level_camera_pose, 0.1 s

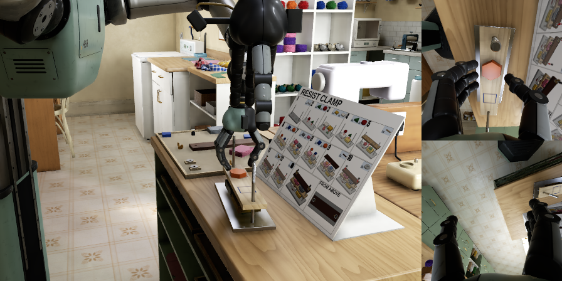R 64 119 575, 0 100 0, -2 0 100, 126, tips 0 -75 145, 23 74 147, 0 74 147, -23 74 147. L 73 356 1010, -2 100 0, 99 2 14, 48, tips 0 33 145, 23 -33 146, 0 -33 146, -23 -32 146. Base. Camera 461, 0 28 96, 100 0 0
R516530394500600500498500600126t500500500i500500500m500500500r500500500 L518589503498600500599502514048t500500500i500500500m500500500r500500500 B500500500

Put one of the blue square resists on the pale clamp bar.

L518576503498600500599502514049t500501500m500501500r500499501
